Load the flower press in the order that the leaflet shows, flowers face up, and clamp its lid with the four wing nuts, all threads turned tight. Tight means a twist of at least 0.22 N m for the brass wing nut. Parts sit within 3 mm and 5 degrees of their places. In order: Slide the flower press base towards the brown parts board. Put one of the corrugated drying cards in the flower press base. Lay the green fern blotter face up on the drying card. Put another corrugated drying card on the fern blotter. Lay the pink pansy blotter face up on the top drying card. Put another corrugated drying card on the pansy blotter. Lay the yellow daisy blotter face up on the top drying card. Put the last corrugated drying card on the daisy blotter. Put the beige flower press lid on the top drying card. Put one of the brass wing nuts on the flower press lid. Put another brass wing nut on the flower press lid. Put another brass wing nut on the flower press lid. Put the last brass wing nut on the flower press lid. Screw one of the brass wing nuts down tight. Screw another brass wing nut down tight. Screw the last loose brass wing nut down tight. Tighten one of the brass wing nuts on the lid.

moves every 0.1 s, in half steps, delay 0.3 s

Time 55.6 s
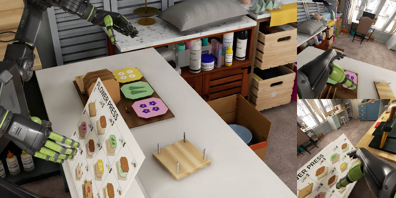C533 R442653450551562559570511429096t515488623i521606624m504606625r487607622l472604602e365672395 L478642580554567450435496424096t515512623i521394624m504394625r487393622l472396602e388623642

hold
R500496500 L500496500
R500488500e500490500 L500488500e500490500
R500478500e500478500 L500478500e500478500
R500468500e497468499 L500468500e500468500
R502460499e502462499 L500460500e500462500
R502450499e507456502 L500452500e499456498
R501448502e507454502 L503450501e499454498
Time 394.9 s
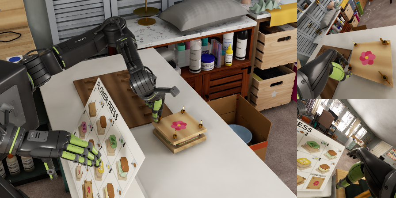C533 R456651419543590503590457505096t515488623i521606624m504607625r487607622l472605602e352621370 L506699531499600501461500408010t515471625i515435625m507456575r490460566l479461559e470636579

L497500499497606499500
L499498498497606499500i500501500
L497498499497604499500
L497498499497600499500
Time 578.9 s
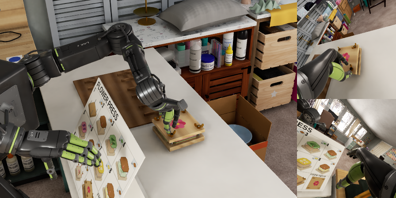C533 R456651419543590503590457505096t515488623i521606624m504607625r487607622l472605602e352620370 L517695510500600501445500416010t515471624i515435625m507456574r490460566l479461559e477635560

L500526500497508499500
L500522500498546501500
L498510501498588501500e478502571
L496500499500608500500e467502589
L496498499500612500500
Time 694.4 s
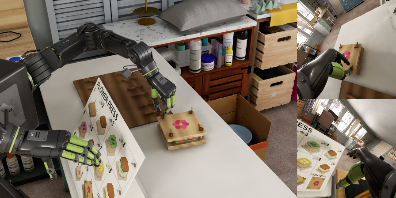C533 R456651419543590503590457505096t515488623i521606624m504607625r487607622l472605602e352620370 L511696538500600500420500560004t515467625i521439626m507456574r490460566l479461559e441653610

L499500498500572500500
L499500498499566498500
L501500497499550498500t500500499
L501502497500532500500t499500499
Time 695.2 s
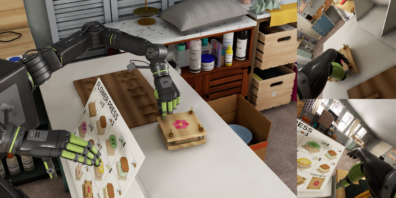C533 R456651419543590503590457505096t515488623i521606624m504607625r487607622l472605602e352620370 L512700538500600500472500596006t518469624i521439626m507456574r490460566l479461559e447650606

hold
L499500498500504500500t493495499i500503499
L499502498500514500500
L499504498500524500500
L499504498500528500500t494499499i501502500e516484484
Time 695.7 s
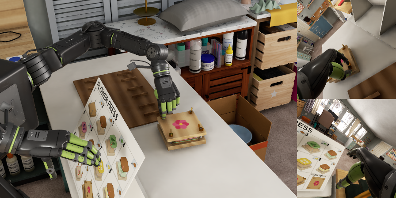C533 R456651419543590503590457505096t515488623i521606624m504607625r487607622l472605602e352620370 L511700538500600500473500596005t517468624i521438625m507456574r490460566l479461559e447650606

L499504498500526500500t492498499i501504501
L500504500500516500500t491498499i501506500
Lt489496498i501507499
Lt488495498i501507498
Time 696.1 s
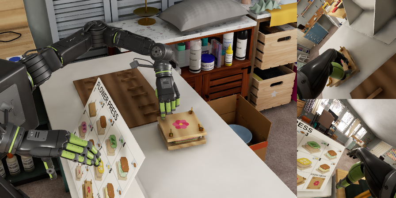C533 R456651419543590503590457505096t515488623i521606624m504607625r487607622l472605602e352620370 L512700538500600499490501599007t518469625i521438626m507456574r490460566l479461559e450648604

Lt488493497i502505498
hold
hold
hold
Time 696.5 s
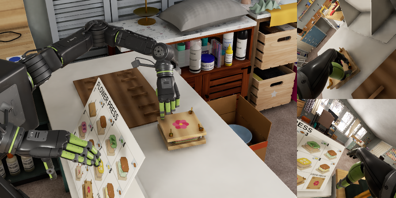C533 R456651419543590503590457505096t515488623i521606624m504607625r487607622l472605602e352620370 L512700537500600499492501600006t517469625i522439626m507456574r490460566l479461559e450647604

hold
L498506501502510499500
L498510501502516499500
L498510501502518499500
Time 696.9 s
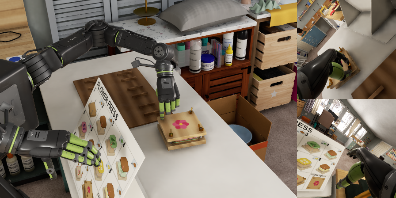C533 R456651419543590503590457505096t515488623i521606624m504607625r487607622l472605602e352620370 L512700538500600499492501600005t516468624i523439626m507456574r490460566l479461559e450647604

L498508501503518501500
L499508503501512502500
hold
hold
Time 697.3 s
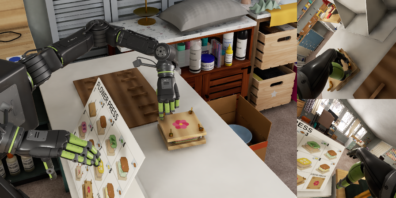C533 R456651419543590503590457505096t515488623i521606624m504607625r487607622l472605602e352620370 L512700537500600500503500600005t516468624i523439626m507456574r490460566l479461559e453646602

L498508501
hold
hold
hold
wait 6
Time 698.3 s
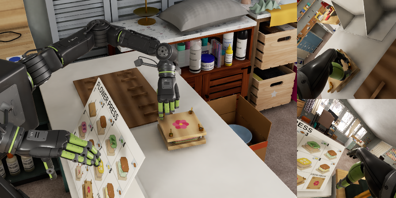C533 R456651419543590503590457505096t515488623i521606624m504607625r487607622l472605602e352620370 L512700537500600499504501600005t516468624i523439626m507456574r490460566l479461559e453646602

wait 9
L498500501502472499500t494499500i499500500
L498492501502442499500t499500500i499500500
L500484500500432500500t502502500i500498500
L499480498498436501500t503503500i501497500
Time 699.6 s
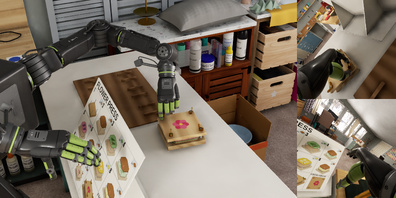C533 R456651419543590503590457505096t515488623i521606624m504607625r487607622l472605602e352620370 L511700538500600500489500599005t513468624i522439626m507456574r490460566l479461559e451647603

L497478497500450500500i498497500
L496476495500466500500t500502500i496498500
L502478493500476500500i495499500
L513482487500478500500
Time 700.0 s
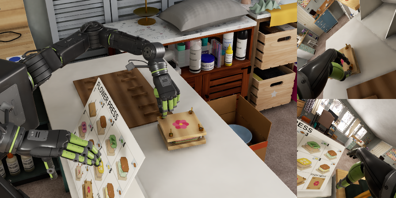C533 R456651419543590503590457505096t515488623i521606624m504607625r487607622l472605602e352620370 L512697538500600500452500588009t516470624i522436626m507456574r490460566l479461559e444651608

L530480477500466500500i497500500
L549480464500450500500
L565484455502432499500i498500500e556452454
L575490447502422499500e570438432
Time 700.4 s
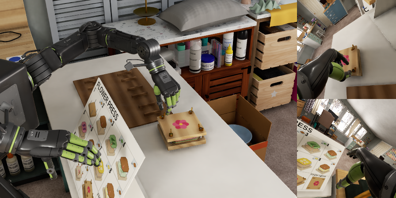C533 R456651419543590503590457505096t515488623i521606624m504607625r487607622l472605602e352620370 L515693535500600500435500576010t515471624i517435626m507456574r490460566l479461559e446650607

L581494445501416497500e576436413
L579498446501418497500e578458400
L567506454501430497500
L551516464499444498500
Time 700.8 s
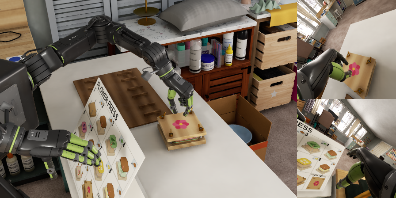C533 R456651419543590503590457505096t515488623i521606624m504607625r487607622l472605602e352620370 L530691525499600500405499530010t515471624i515435626m507456574r490460566l479461559e460638593

L529516480499464498500
L512514492501482497500
L502508499
hold
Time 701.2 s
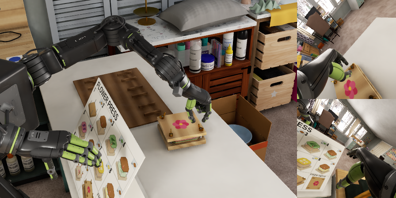C533 R456651419543590503590457505096t515488623i521606624m504607625r487607622l472605602e352620370 L542694516500600499401500489010t515471624i515435626m507456574r490460566l479461559e471635576

hold
hold
hold
hold
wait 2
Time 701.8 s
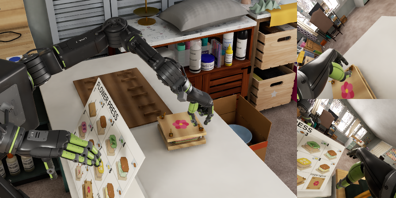C533 R456651419543590503590457505096t515488623i521606624m504607625r487607622l472605602e352620370 L542695516501600500401501487010t515471624i515435626m507456574r490460566l479461559e472635575

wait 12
Lt500499500i501500499
Lt500496500i503504499
Li503504500
Li503503500
Li503501500
hold
hold
hold
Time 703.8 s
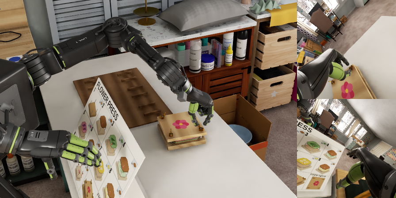C533 R456651419543590503590457505096t515488623i521606624m504607625r487607622l472605602e352620370 L542695516501600500401501487004t515467624i519439625m507456574r490460566l479461559e472635575

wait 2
L500500506499502503500
L502502512
L501510510500502500500
L499516504500508500500
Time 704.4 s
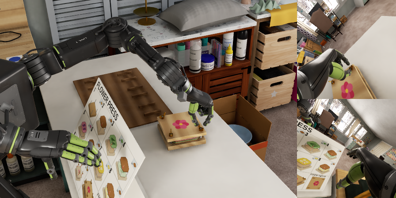C533 R456651419543590503590457505096t515488623i521606624m504607625r487607622l472605602e352620370 L542695516500600500401500487004t515467624i521439625m507456574r490460566l479461559e472635575

L498514501500536500500
L499506498500564500500
L500500500499570498500e484514533
L500498500497562499500
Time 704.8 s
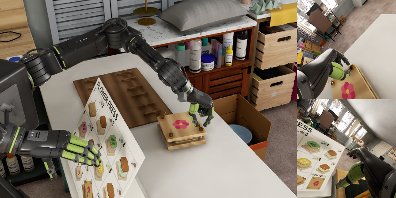C533 R456651419543590503590457505096t515488623i521606624m504607625r487607622l472605602e352620370 L543698518499600500400499493004t515467624i521439625m507456574r490460566l479461559e471638578

L500498500497546499500
L500502500499530498500
L497502499500516500500
L498500501t498498500i501501501
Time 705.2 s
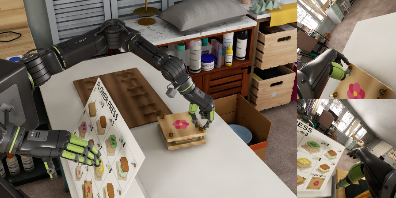C533 R456651419543590503590457505096t515488623i521606624m504607625r487607622l472605602e352620370 L543699518499600500408500540005t516468624i521439625m507456574r490460566l479461559e468641583

Li502503501
Lt497497500i502504500
Lt497496499i501505499
L497500499500506500500t496495498i500504498
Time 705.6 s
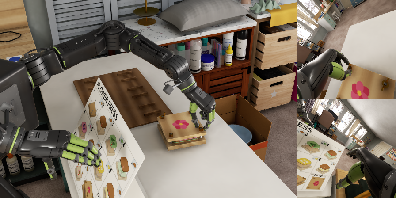C533 R456651419543590503590457505096t515488623i521606624m504607625r487607622l472605602e352620370 L543699517499600499413500549006t517468625i521438626m507456574r490460566l479461559e468641584

L496500499502518499500
L497500499502526499500
L498498501500528500500
L497498499500524500500
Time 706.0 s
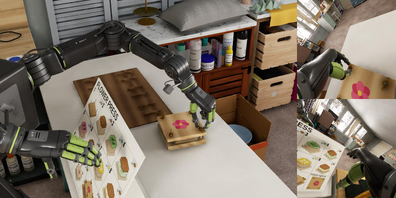C533 R456651419543590503590457505096t515488623i521606624m504607625r487607622l472605602e352620370 L543700517499600499414500552005t516468625i522439626m507456574r490460566l479461559e468642584

Lt495499500i498501500
Lt495498500i497502499
Lt494497500i497503499
Lt495496499i499504498
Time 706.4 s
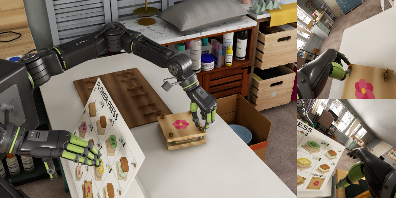C533 R456651419543590503590457505096t515488623i521606624m504607625r487607622l472605602e352620370 L543700517500600500425500566006t517468625i521438626m507456574r490460566l479461559e469643583

Li501504498
L501498502500510500500t496495497i503504498
L501498502500522500500
L500498500499528498500t496499499i502501501
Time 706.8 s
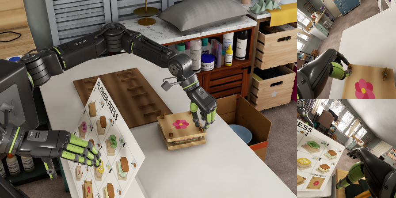C533 R456651419543590503590457505096t515488623i521606624m504607625r487607622l472605602e352620370 L543700517499600500425500566005t515468625i519439625m507456574r490460566l479461559e469643583

L498498501499528498500t495498500i501504501
L498498501500520500500i500506500
L497498499500510500500t493496500
Lt492495499i499507498
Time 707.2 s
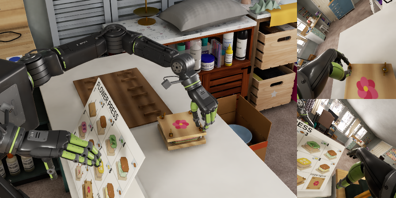C533 R456651419543590503590457505096t515488623i521606624m504607625r487607622l472605602e352620370 L543700517500600500438500578006t517468624i521438626m507456574r490460566l479461559e469645583

L496500501t492493498i499505498
hold
hold
hold
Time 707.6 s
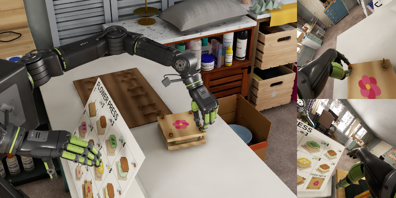C533 R456651419543590503590457505096t515488623i521606624m504607625r487607622l472605602e352620370 L543699517500600500441500581006t516469626i521439626m507456574r490460566l479461559e470646582

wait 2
L500500500500518500500e507500489
L500502500500536500500
L500502500500542500500
L500502500500544500500
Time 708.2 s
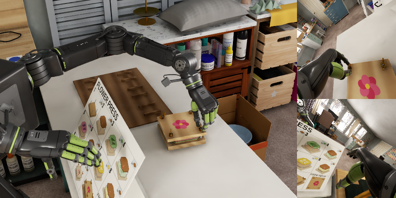C533 R456651419543590503590457505096t515488623i521606624m504607625r487607622l472605602e352620370 L543700517500600500445500583005t515468625i520438626m507456574r490460566l479461559e470646582

L500504500500544500500
L498504501500544500500
L498504501502544499500t493498498i502502499
L497504499502542499500t492498497
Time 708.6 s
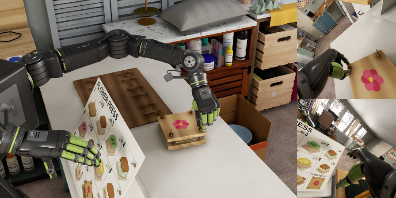C533 R456651419543590503590457505096t515488623i521606624m504607625r487607622l472605602e352620370 L543700517500600499476501597005t517468625i520438626m507456574r490460566l479461559e473648576

L497502499501528502500t490498496i502504498
Lt489497496i502507498
Lt488496497i502509498
Lt486494498i501509498
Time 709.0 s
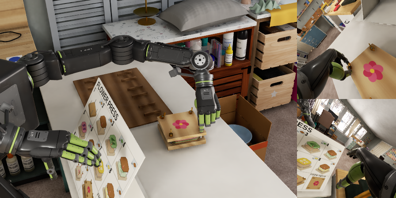C533 R456651419543590503590457505096t515488623i521606624m504607625r487607622l472605602e352620370 L543700517499600499499501600007t517469623i521437625m507456574r490460566l479461559e477650568

hold
hold
hold
hold
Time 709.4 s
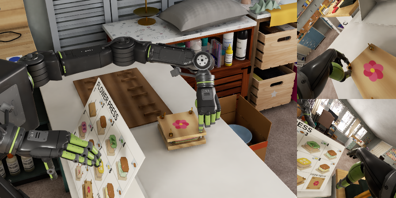C533 R456651419543590503590457505096t515488623i521606624m504607625r487607622l472605602e352620370 L543700516499600499499501600006t515469624i522439625m507456574r490460566l479461559e477650567

L499502503502510499500
L499502503502518499500
L499502503500520500500
L499502503500518500500
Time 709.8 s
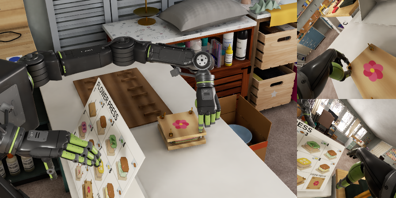C533 R456651419543590503590457505096t515488623i521606624m504607625r487607622l472605602e352620370 L543700516499600500501500600006t515469624i522439625m507456574r490460566l479461559e477650567

L499502503500514500500
hold
hold
hold
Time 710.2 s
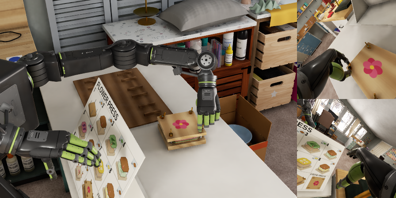C533 R456651419543590503590457505096t515488623i521606624m504607625r487607622l472605602e352620370 L543700516499600499512501599006t515469624i522439625m507456574r490460566l479461559e479651561

hold
hold
hold
hold
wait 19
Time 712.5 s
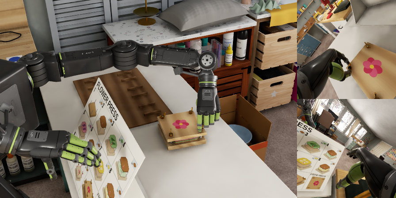C533 R456651419543590503590457505096t515488623i521606624m504607625r487607622l472605602e352620370 L543700516499600499512501599006t515469624i522439625m507456574r490460566l479461559e479651561

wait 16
L499496503502470499500t493496498i499500500e484486548
L499490503502440499500t495498499
L497484503497432499500t501501500i500499500
L497480499497436497500
L495478497497450499500i500499500
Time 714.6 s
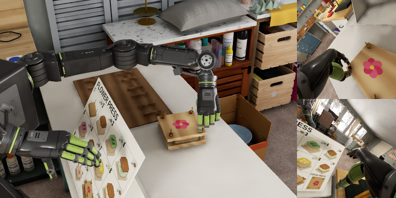C533 R456651419543590503590457505096t515488623i521606624m504607625r487607622l472605602e352620370 L543700517499600501490499600005t512467623i521438626m507456574r490460566l479461559e476649570

L491476499497466499500t501502500i497498500e482480529
L492478507500480500500i495498500e486480520
L491480518500486500500t500501501i496498500
L488482538500482500500t500501501i497499500
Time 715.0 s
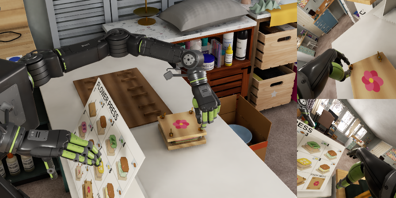C533 R456651419543590503590457505096t515488623i521606624m504607625r487607622l472605602e352620370 L543696517500600500454500589007t515469624i521438625m507456574r490460566l479461559e471645580

L483480556500474500500i498499500
L479486575500466500500
L476494584500462500500
L477506575498464501500
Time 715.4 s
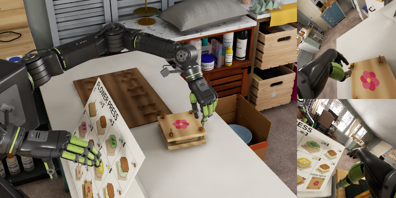C533 R456651419543590503590457505096t515488623i521606624m504607625r487607622l472605602e352620370 L541692525500600500441500581010t515471624i516436625m507456574r490460566l479461559e466643588

L483514556500472500500
L490516533501484502500
L494514515501492502500
L497508503
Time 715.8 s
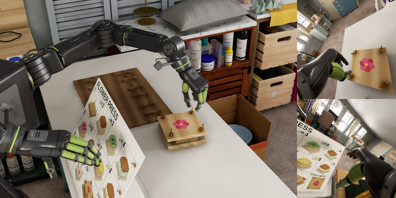C533 R456651419543590503590457505096t515488623i521606624m504607625r487607622l472605602e352620370 L537693539500600499424501565010t515471625i516436625m507456574r490460566l479461559e456646599

hold
hold
hold
hold
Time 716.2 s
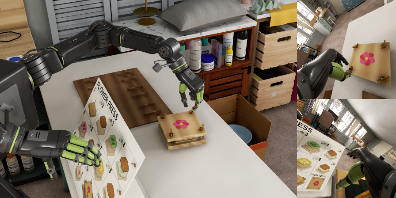C533 R456651419543590503590457505096t515488623i521606624m504607625r487607622l472605602e352620370 L536695543499600499420500560010t515471625i516436625m507456574r490460566l479461559e455647600

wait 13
L498498501499490498500
L498498501499476498500
L497496499500454500500
L497496499500434500500
L497496499502420499500e511482488
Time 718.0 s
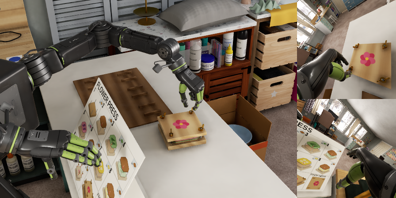C533 R456651419543590503590457505096t515488623i521606624m504607625r487607622l472605602e352620370 L537695543500600499416500554010t515471625i516436625m507456574r490460566l479461559e454647601

L497498499500412500500
L499496498500410500500
L500498500502408499500
L502496499502408499500
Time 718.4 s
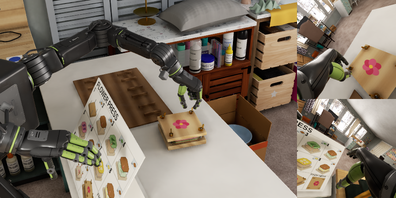C533 R456651419543590503590457505096t515488623i521606624m504607625r487607622l472605602e352620370 L536695543500600499400500492010t515471625i515436625m507456574r490460566l479461559e456644598

L500496500500408500500e550476430
L498496501500408500500
L498496501502408499500
L498498501501408502500e542490418
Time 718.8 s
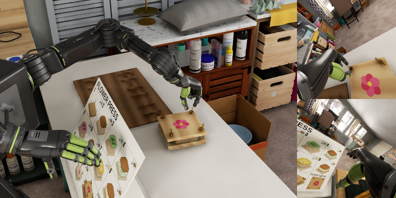C533 R456651419543590503590457505096t515488623i521606624m504607625r487607622l472605602e352620370 L537695543501600499422500438010t515471625i515436625m507456574r490460566l479461559e466640587

L500496500501408502500
L500494500500408500500
L498496501500410500500
L499496503500416500500
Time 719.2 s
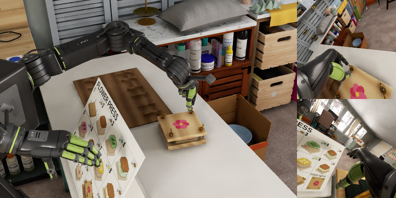C533 R456651419543590503590457505096t515488623i521606624m504607625r487607622l472605602e352620370 L537695543501600500487500401010t515471625i515436625m507456574r490460566l479461559e475638570

L499498503500428500500e514508430
L498498501499448498500e509496444
L498494501501468497500
L498494501500486500500
